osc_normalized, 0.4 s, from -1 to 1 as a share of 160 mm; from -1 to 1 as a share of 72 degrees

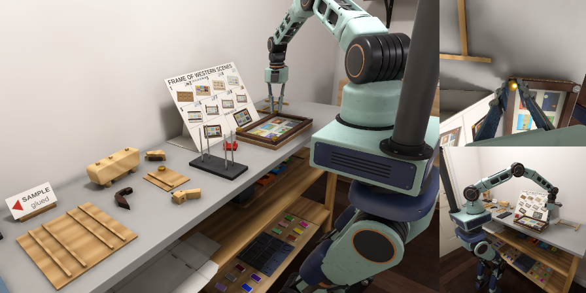R 536 -392 61, 0 1 -100, -94 -34 0, 23. Base. Camera -167 747 477, 63 -66 -41, -74 -66 -6

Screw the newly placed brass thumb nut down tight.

[0.000, 0.000, 0.000, -0.001, -0.001, 0.342, 0.51, 0.000, 0.000, 0.000]
